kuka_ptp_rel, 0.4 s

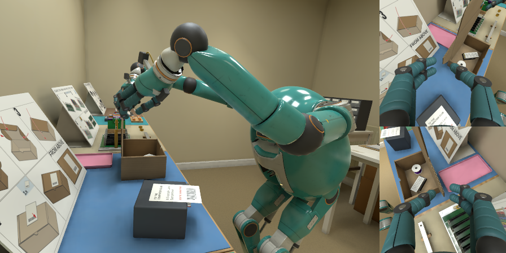R joints 119 70 -75 54 -50 73 -143, 708 -251 205, 31 62 -72, 89 -45 0, 26, tips 0 -22 145, 12 21 146, -12 21 147. L joints 104 49 -22 62 -93 85 -122, 716 134 247, 36 -67 -65, -88 -47 -1, 26, tips 0 23 146, 12 -20 147, -12 -20 147. Torso joints 352. Base. Camera 775 679 325, -37 -91 -20, -93 36 7

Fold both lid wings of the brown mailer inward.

R: PTP_REL {A1 0.03, A2 0.03, A3 -0.01, A4 0.11, A5 -0.03, A6 -0.04, A7 0.08}
R: GRIP(26.0)
L: PTP_REL {A1 8.54, A2 -8.65, A3 -4.82, A4 -22.00, A5 0.05, A6 3.48, A7 -16.93}
L: GRIP(25.7)
